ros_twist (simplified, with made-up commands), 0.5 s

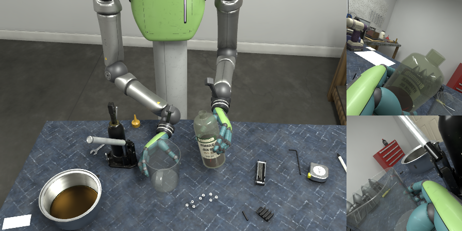R 574 -31 58, 90 31 -32, 33 -94 1, 96, tips 15 -19 120, 21 96 126, 4 94 126, -13 91 122, -28 89 109. L 533 125 145, 65 -64 -40, -75 -61 -25, 72, tips 15 -8 124, 20 -102 125, 4 -88 125, -13 -92 122, -28 -94 108. Camera 1311 43 1006, -73 -2 -69, -1 100 -2

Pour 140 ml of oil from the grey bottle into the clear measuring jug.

right_twist: {linear: {x: 0.000, y: 0.000, z: 0.000}, angular: {x: 0.00, y: 0.00, z: 0.00}}
right_gripper: {position: 0.084}
right_thumb: {thumb_x: 0.000, thumb_y: 0.000, thumb_z: 0.000}
right_index: {index_x: 0.000, index_y: 0.000, index_z: 0.000}
right_middle: {middle_x: 0.000, middle_y: 0.000, middle_z: 0.000}
right_ring: {ring_x: 0.000, ring_y: 0.000, ring_z: 0.000}
right_little: {little_x: 0.000, little_y: 0.000, little_z: 0.000}
left_twist: {linear: {x: 0.117, y: -0.054, z: 0.046}, angular: {x: 0.55, y: -0.30, z: -0.27}}
left_gripper: {position: 0.056}
left_thumb: {thumb_x: 0.000, thumb_y: 0.000, thumb_z: 0.000}
left_index: {index_x: 0.000, index_y: 0.003, index_z: 0.000}
left_middle: {middle_x: 0.000, middle_y: 0.000, middle_z: 0.000}
left_ring: {ring_x: -0.002, ring_y: -0.001, ring_z: 0.000}
left_little: {little_x: 0.000, little_y: 0.000, little_z: 0.000}
